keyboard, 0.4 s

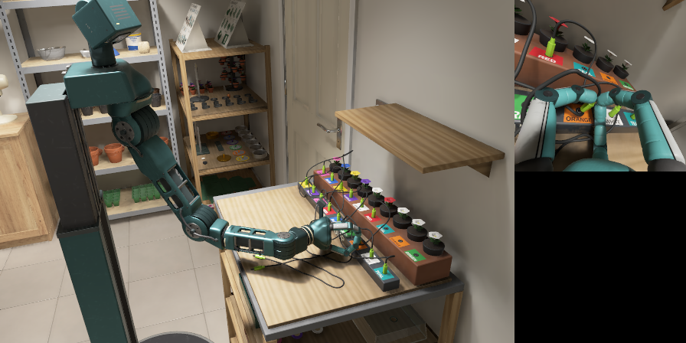R 271 718 1044, 100 7 -4, -4 -1 -100, 3, tips 0 -15 138, 3 2 138, -10 6 135. Base. Camera 808, -2 43 90, 100 5 0

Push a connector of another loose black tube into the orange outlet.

> a2 r10 s2 x3
